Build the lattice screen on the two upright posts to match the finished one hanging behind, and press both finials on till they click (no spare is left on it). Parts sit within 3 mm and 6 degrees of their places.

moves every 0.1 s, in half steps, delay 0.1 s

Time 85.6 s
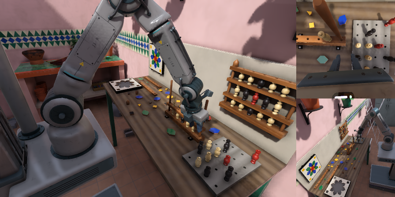C528 R556609384529594519554500416036e485485374

R520514444498514500500
R514514461500506500500
R506508479
hold
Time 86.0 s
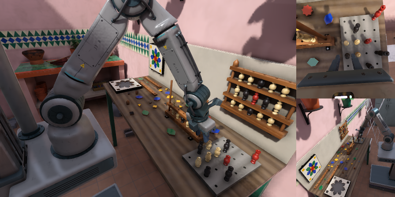C528 R560612373530594516546500411036e489487370

R500500500
hold
hold
hold
R500500500
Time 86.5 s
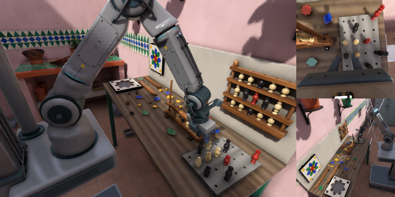C528 R560612373530594516547500412036e489488369

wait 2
R500514500
R500530500
R500552498
R500566500
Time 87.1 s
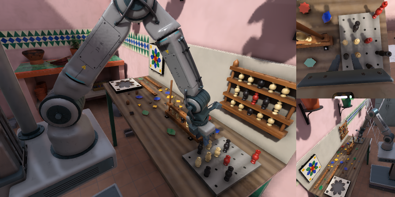C528 R560617373530594516547500412036e492489368

R500558500
R500538500
R498518500
hold
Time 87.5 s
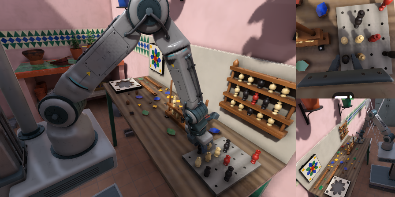C528 R560628373530594516547500411036e500496361

hold
hold
R500500500500500500464
hold
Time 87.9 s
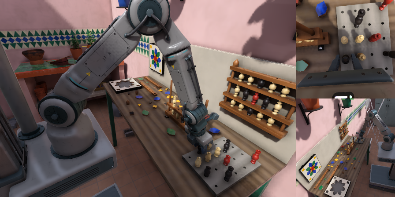C528 R560628373530594516547500412034e500496360

hold
hold
R500492500
R500480500e486488517
R497464510500494500500e475478527
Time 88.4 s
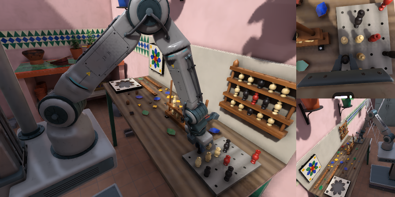C528 R560627373530594516547500411021e500496360

R491448523500482500500e462468534
R483446546500470500500e460468536
R474456572500464500500e464474534
R468468591500462500500e468480535
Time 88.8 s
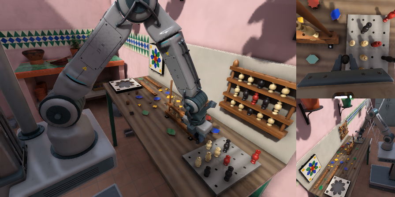C528 R557616380528594521560500420021e493490367

R465472601500462500500
R465474603500462500500
R465474601500462500500
R465476601500462500500
